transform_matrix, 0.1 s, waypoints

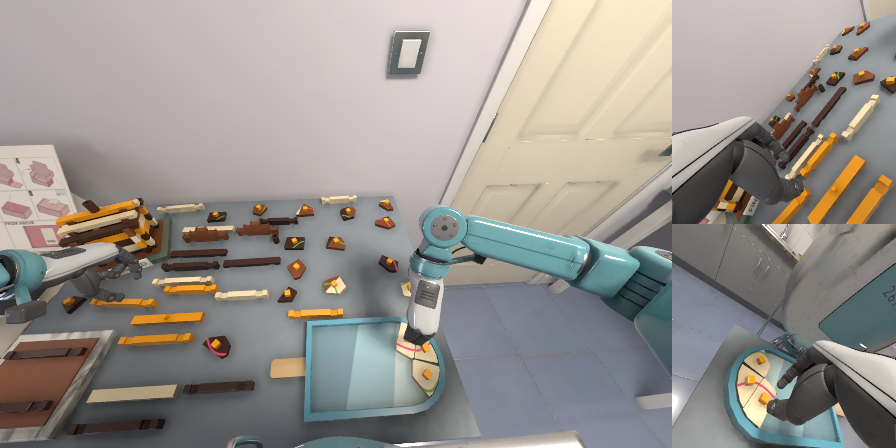R 301 -173 80, 1 0 -100, -92 40 -1, 10, tips 14 29 125, 15 64 126, 7 43 70. L 400 390 151, 0 0 -100, -98 20 0, 18, tips 15 -24 124, 16 -69 125, 6 -44 75. Base. Head -4 46. Camera 153 -6 552, 69 -5 -72, -7 -100 0
right matrix: -0.400 -0.916 0.009 0.301 -0.916 0.400 0.003 -0.173 -0.006 -0.007 -1.000 0.080; gripper: 0.010; thumb: 0.014 0.029 0.125; index: 0.015 0.064 0.126; middle: 0.007 0.043 0.070
left matrix: -0.196 -0.981 0.002 0.400 -0.981 0.196 0.002 0.390 -0.002 -0.002 -1.000 0.151; gripper: 0.018; thumb: 0.015 -0.024 0.124; index: 0.016 -0.069 0.125; middle: 0.006 -0.044 0.075
base: 0.000 0.000 0.000
head: -0.071 0.807

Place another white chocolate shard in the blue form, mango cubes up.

right matrix: -0.522 -0.853 0.004 0.318 -0.853 0.522 0.001 -0.184 -0.003 -0.003 -1.000 0.133; gripper: 0.019; thumb: 0.015 0.023 0.125; index: 0.015 0.071 0.126; middle: 0.007 0.043 0.072
left matrix: -0.332 -0.943 0.002 0.417 -0.943 0.332 0.002 0.333 -0.003 -0.001 -1.000 0.151; index: 0.016 -0.068 0.125; middle: 0.006 -0.044 0.074
head: -0.066 0.807
